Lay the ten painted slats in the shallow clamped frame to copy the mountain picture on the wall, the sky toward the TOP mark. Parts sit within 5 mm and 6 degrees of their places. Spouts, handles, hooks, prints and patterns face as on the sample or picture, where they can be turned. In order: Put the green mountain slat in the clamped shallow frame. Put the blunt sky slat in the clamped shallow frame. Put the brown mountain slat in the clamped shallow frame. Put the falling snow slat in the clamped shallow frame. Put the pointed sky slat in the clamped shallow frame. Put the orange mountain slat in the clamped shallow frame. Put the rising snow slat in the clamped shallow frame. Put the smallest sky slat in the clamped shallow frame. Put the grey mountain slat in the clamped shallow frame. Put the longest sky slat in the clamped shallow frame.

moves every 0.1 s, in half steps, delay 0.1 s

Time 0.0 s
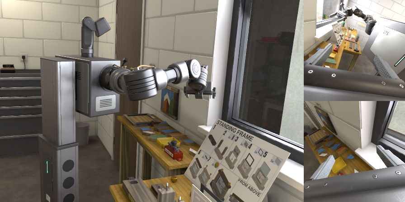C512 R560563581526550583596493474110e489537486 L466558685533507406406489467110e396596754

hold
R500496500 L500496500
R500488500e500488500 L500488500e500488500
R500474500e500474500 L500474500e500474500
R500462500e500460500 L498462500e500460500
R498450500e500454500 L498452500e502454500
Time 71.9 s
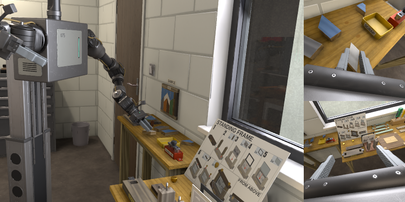C512 R421521459584550521527493404110e303495471 L505629651569561462451500413026e447555734

L495448548
L492458581
L489472601500502500500
L488486613
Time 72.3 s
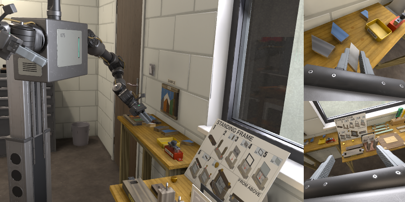C512 R421521459584550521527494404110e303495471 L504620664569561461451500413026e444541743

L486496615
L486500615
L486500613500502500500
L488500613
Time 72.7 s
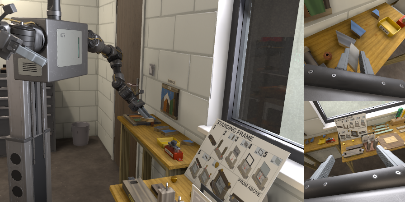C512 R421521459584550521527493404110e303495471 L502620684568561461451500413026e441530748

L488500613
L488500615
L486500615
L486502613502502500500
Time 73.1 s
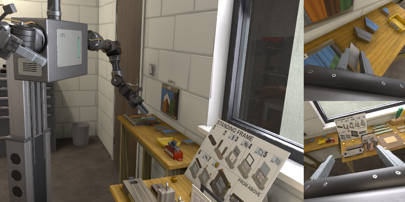C512 R421521459584550521527493404110e303495471 L499620706568561460450499414026e438520752

L488502613
L488504613
L488512611500500500500
L491524589
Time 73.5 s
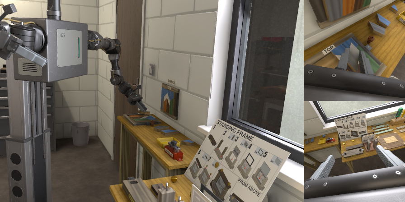C512 R421521459584550521527494404110e303495471 L497620728567562460449500414026e437516753

L491532565
L496524534
hold
hold
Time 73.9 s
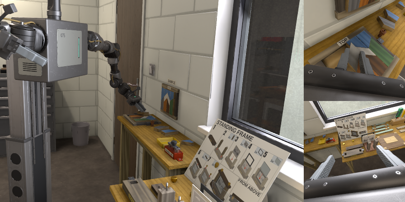C512 R421521459584550521527493404110e303495471 L496625739568562459449500414026e435523752

hold
L500500498
L500504500
L500510502
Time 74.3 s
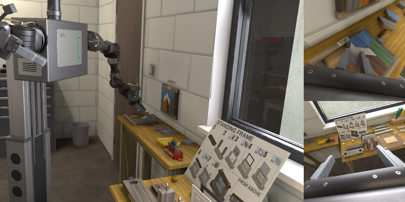C512 R421521459584550521527493404110e303495471 L495625739568562460449500414026e435523752

L500512502
L500512500
L500510498
L500510496
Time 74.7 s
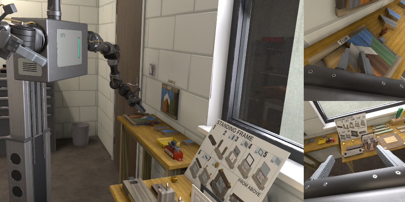C512 R421521459584550521527493404110e303495471 L496627739568562460449500414026e435525752

L500512494
L500520496
L500520498
hold
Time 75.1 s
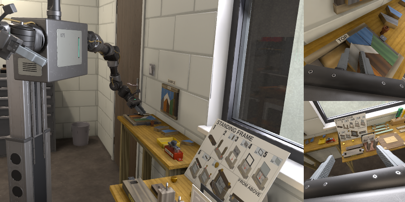C512 R421521459584550521527493404110e303495471 L495630738568562460449500414026e435527751

hold
hold
L500500500500502500531
hold
hold
